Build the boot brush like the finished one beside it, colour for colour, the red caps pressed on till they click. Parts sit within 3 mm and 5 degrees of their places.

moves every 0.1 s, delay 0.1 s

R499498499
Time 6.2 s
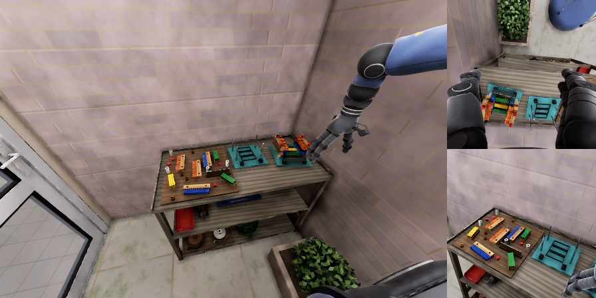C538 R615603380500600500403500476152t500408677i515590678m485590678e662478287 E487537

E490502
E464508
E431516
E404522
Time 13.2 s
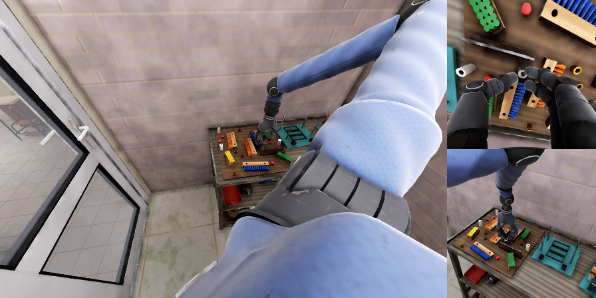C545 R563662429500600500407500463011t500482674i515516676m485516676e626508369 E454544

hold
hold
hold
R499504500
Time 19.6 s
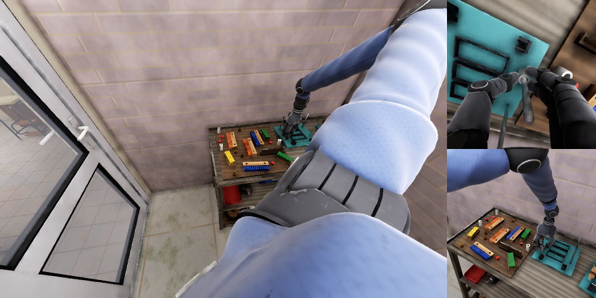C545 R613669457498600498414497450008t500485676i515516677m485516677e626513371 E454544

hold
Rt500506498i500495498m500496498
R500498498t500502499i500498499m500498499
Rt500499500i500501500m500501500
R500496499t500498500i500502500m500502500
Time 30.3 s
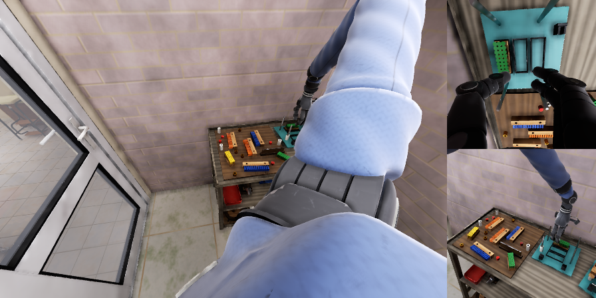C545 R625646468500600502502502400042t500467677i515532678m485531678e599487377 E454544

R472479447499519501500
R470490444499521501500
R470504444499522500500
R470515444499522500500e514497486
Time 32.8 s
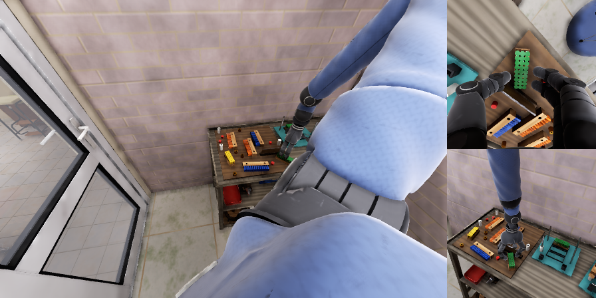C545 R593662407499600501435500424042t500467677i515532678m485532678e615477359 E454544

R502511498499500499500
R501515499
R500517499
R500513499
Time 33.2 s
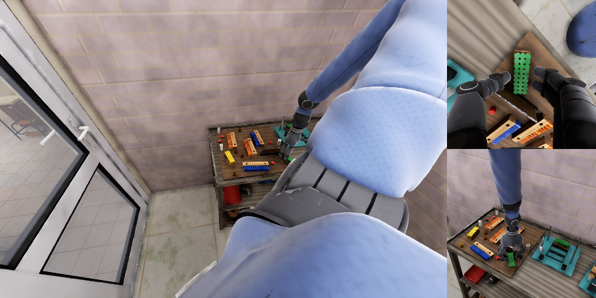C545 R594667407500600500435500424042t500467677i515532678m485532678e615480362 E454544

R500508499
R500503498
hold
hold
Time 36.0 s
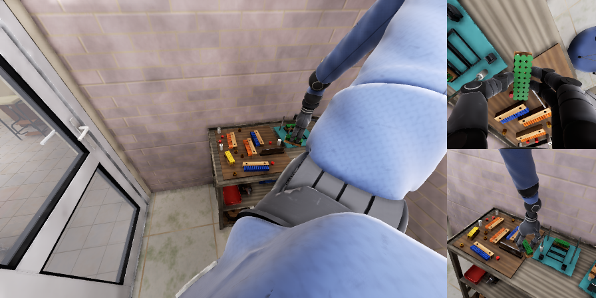C545 R610646429499600500463500407027t500476676i515525678m485525678e606470359 E454544

R536475545501473500500e487509519
R535480544501475500500e489515522
R533498540501479499500
R528519534501484499500
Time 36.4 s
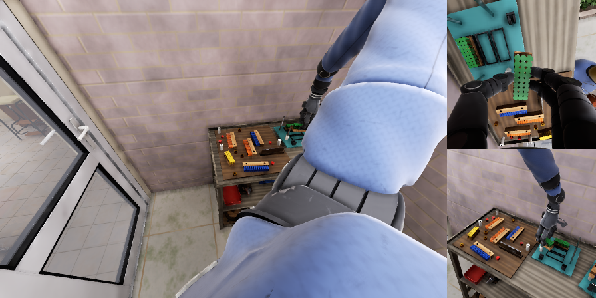C545 R626637449499600500501500400027t500476676i515525678m485525678e601474367 E454544

R521539525501489500500
R515548516502494500500
R509546509502496500500
R506536506
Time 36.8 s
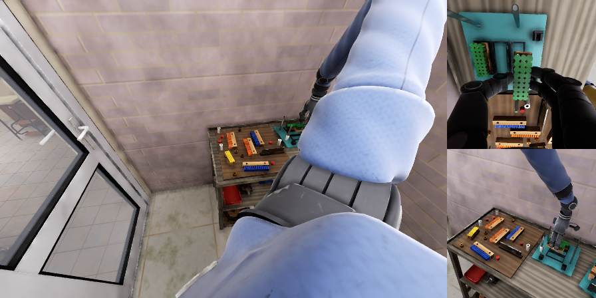C545 R634654459499600500516500401027t500476676i515525678m485525678e604491377 E454544

R503524504501499499500
R502514501
R501505500
R500501499501500500500
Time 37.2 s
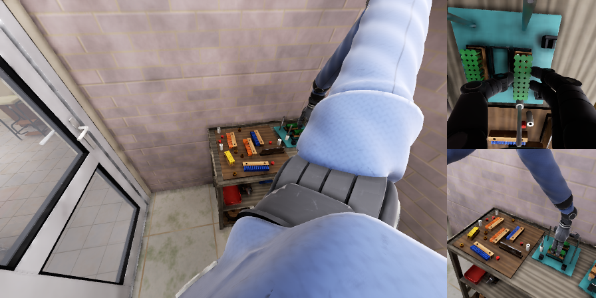C545 R635664461500600500518500402027t500476676i515525678m485525678e606498380 E454544

hold
hold
hold
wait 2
R500500499500499499500
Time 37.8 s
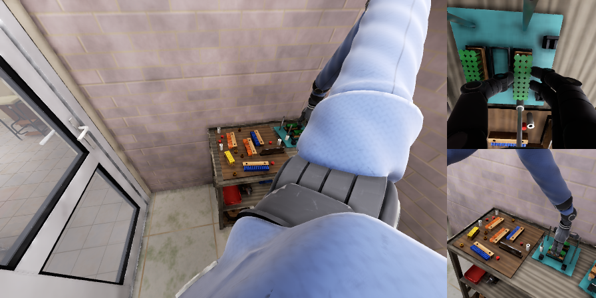C545 R636664461500600501518501402027t500476676i515525678m485525678e606498380 E454544

R500502499
R500503499
R500503499
R500504498
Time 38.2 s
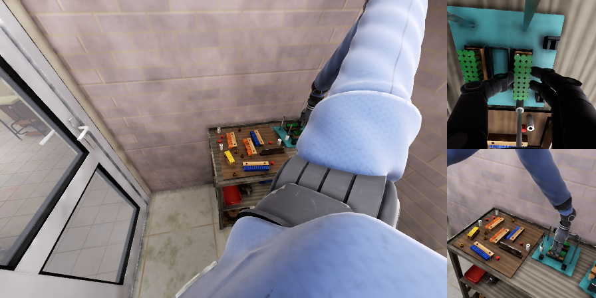C545 R636666461501600501519500402027t500476676i515525678m485525678e606499381 E454544

R500505498
R500505499
R500504499
hold
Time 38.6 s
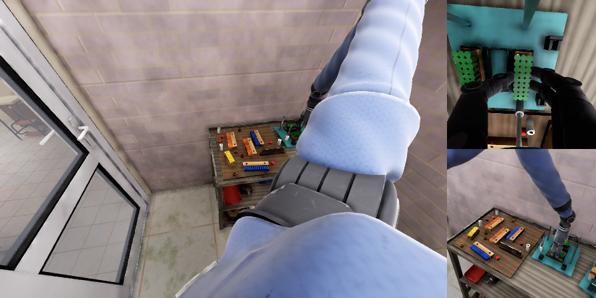C545 R636669461500600501519500402027t500476676i515525678m485525678e606502381 E454544

hold
hold
Rt500507498i500493498m500493498
Rt500502499i500498499m500497499
Rt500499500i500501500m500501500
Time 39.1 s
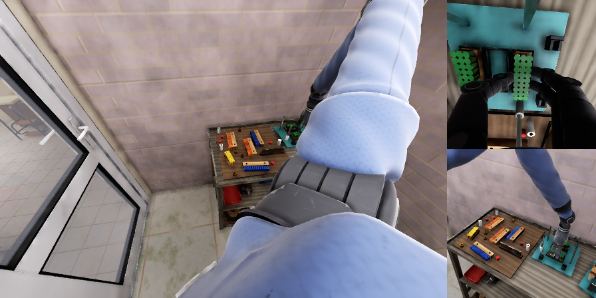C545 R636669461501600501519500402027t500475676i515525678m485525678e606502382 E454544

R500497499t500498500i500503500m500502500
R500490499t500497500i500504500m500504500
R498481498t500496500i500505500m500505500
R492469494t500495500
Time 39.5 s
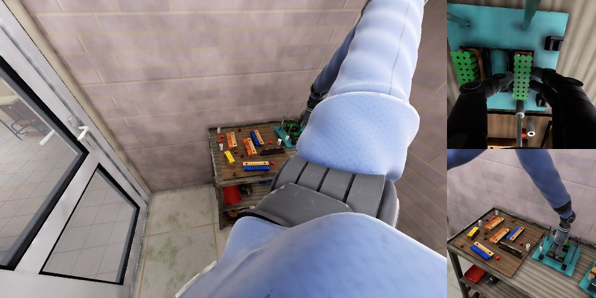C545 R636668461500600501519500402032t500473676i515527678m485527678e606501381 E454544

R485459488
R474454481e485463488
R466455475t500499500m500501500
R461458473
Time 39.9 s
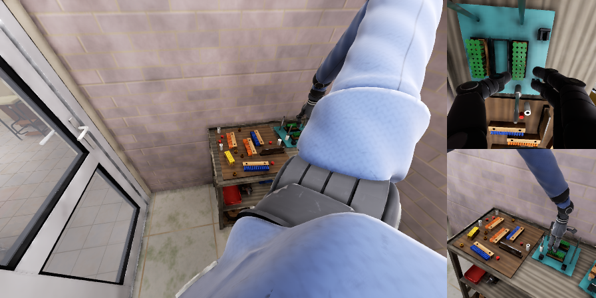C545 R628651456501600501519501402041t500468676i515531678m485531678e600481373 E454544

R458464471499501501500t500499500
R455486469
R453510467
R454525467e496506508
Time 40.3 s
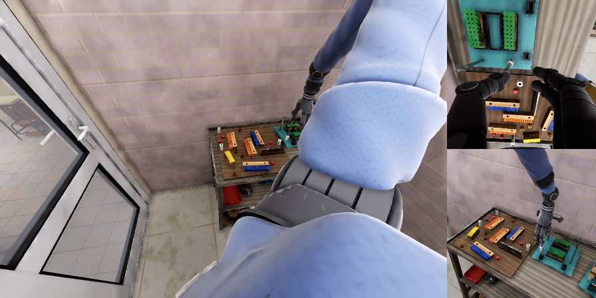C545 R612640446500600502518502402042t500467676i515531678m485531678e596470367 E454544

R454528469e496510511
R455527468e498512512
R458525469e500514512
R464521473e501515512
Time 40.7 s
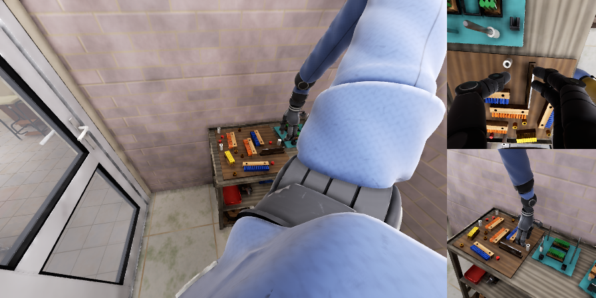C545 R593653432500600501518501402042t500467676i515531678m485532678e593471369 E454544

R471517478e501515511
R481510486e501511509
R488506491e502509507
R494502495e503507504
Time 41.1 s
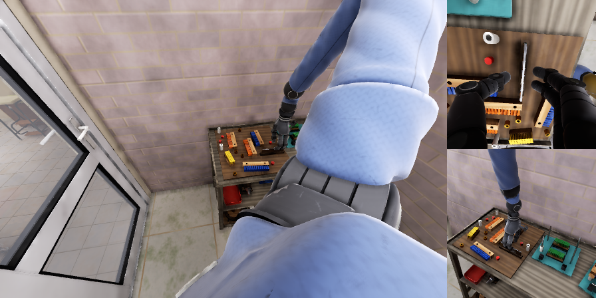C545 R580661423500600501518501402042t500467676i515531678m485532678e593475373 E454544

Re502506503
hold
hold
R500505499500501500500t500508500i500492500m500492500
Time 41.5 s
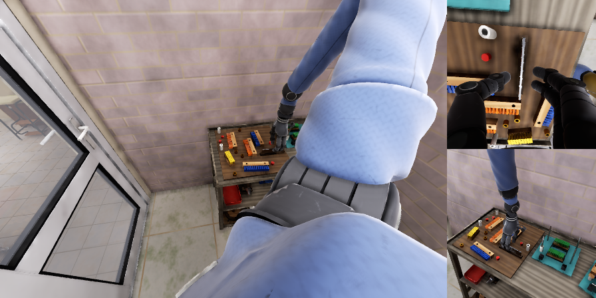C545 R578662422500600500518500402042t500467676i515531678m485532678e593475373 E454544

R501512499t500511500i500489500m500488500
R501514498t500508500i500493500m500493500
R501510499t500503499m500497499
R500504498t500502500i500498500m500497500
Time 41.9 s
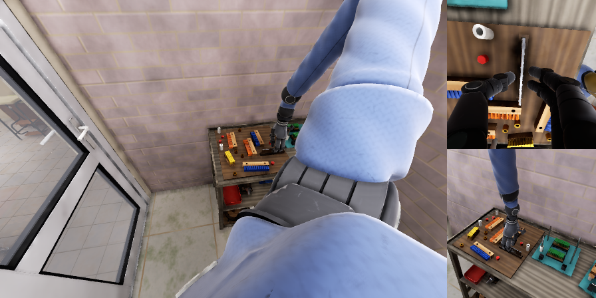C545 R579667422500600500517500401024t500476676i515523678m485523678e594480376 E454544

R499500498t500503499m500497499
Rt500507498i500495498m500494498
Rt500502500i500498500m500498500
Ri500499500
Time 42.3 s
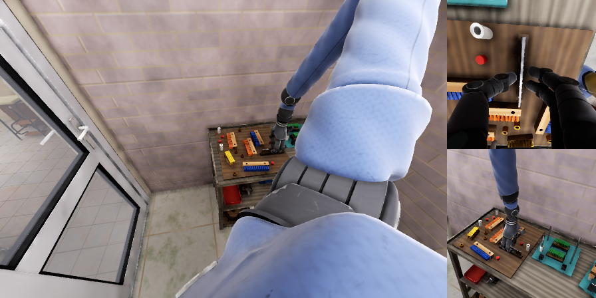C545 R579668422500600500517500401017t500480675i515520677m485519677e595480376 E454544

Rt500499502i500500501
Rt500502501i500497501m500497501
Rt500503501i500496501
Rt500505500i500495500m500496500
Rt500505500i500494500m500495500
Rt500505500i500494500m500495500
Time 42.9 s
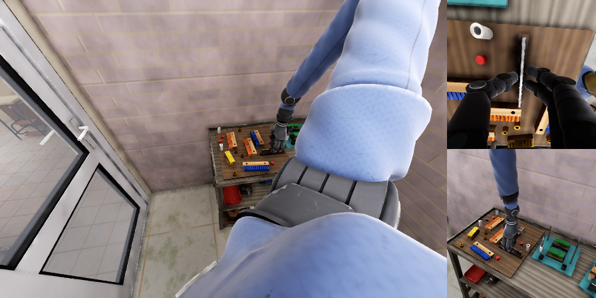C545 R579668422500600500517500401012t500482677i515517678m485516678e595480376 E454544

Rt500505500i500495500m500495500
Rt500505500i500494500m500495500
Rt500502499i500498499m500499499
Rt500507496i500494497m500495497
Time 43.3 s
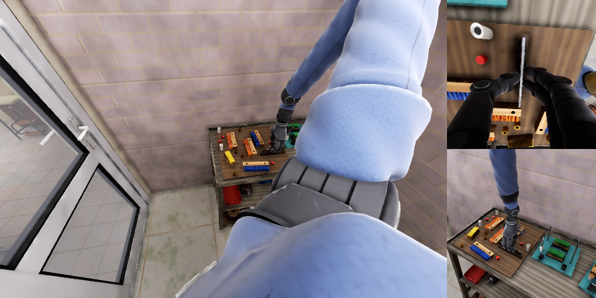C545 R579668422500600500517500401003t500487677i515512679m485512679e595480376 E454544

Rt500513494i500490495m500490496
Rt500516492i500487494m500488495
Rt500515493i500488495
R500496499
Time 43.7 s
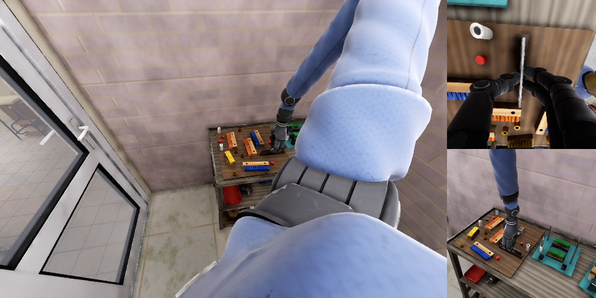C545 R579668422500600500517500401001t500488676i515511678m485511678e595480376 E454544

R500488499
R503480500
R516474505
R533474512e503490490
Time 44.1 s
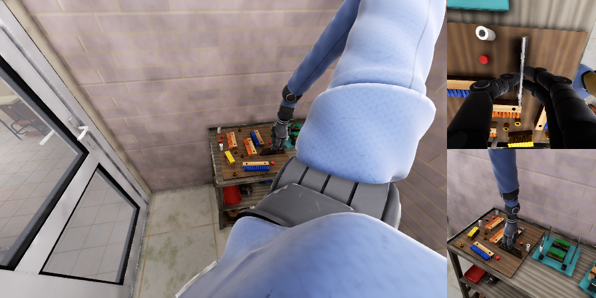C545 R581662423500600500517500401001t500488676i515511678m485511678e594475373 E454544

R549480519e507498494
R559488523500500501500e512507498
R562492525e514513502
R564493525e514516504
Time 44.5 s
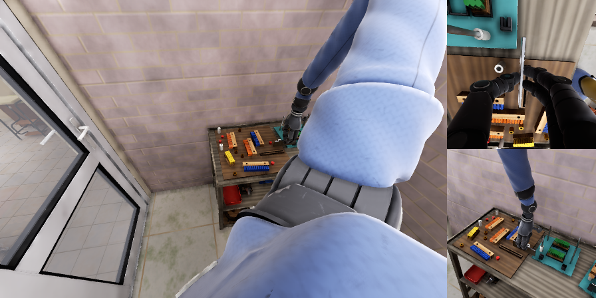C545 R601656432499600500517500401001t500488676i515511678m485511678e597474370 E454544

R561496523501499500500
R560498522
R552500520
R541501516
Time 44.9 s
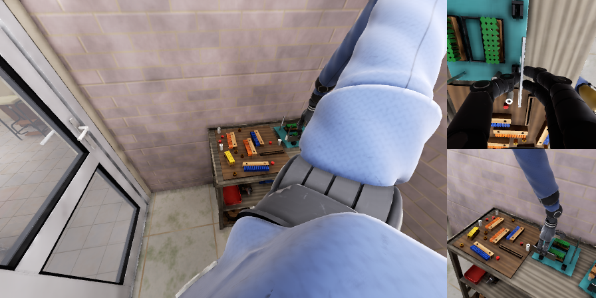C545 R629656443498600500518500402001t500488676i515511678m485511678e604482371 E454544

R528501510
R516500506
R507498501
R502497499
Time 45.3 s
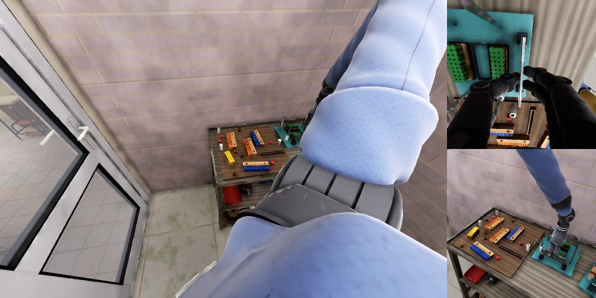C545 R638657446498600500518501402001t500488676i515511678m485511678e606486372 E454544

R500497499501500499500
hold
hold
hold
hold
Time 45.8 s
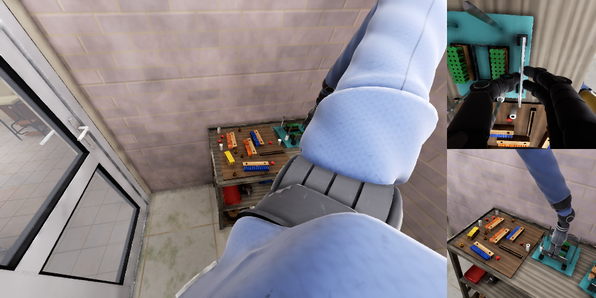C545 R638657447499600501518501402001t500488676i515511678m485511678e606486372 E454544

R500496500496500505500
R501495502492500509500
R502499502494500507500
R502504500498500503500
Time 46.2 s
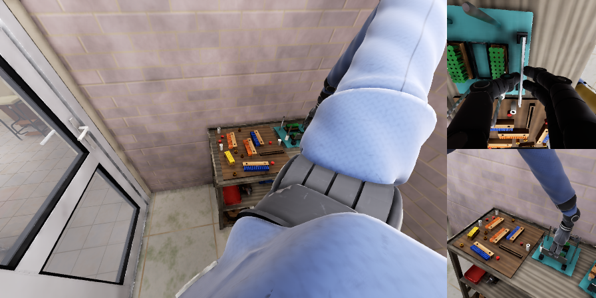C545 R638657448492599494518496402001t500488676i515511678m485511678e608489373 E454544

R502504498
R502503498500500499500
R501503498501500497500
R500504499501500495500
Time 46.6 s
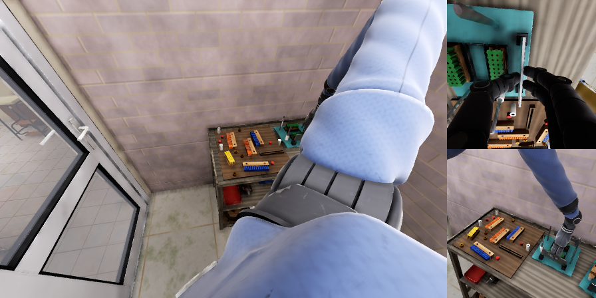C545 R639660447491599493518495402001t500488676i515511678m485511678e609493374 E454544

R499504498501500494500
R497505498501499495500
R497506498501500496500
R498507498501500497500
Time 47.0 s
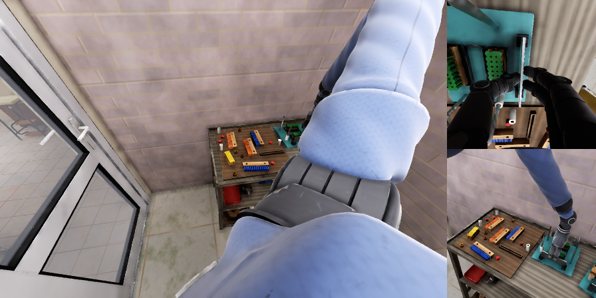C545 R638664447499600495518495402001t500488676i515511678m485511678e606493377 E454544

R499506499
R500505498
hold
hold
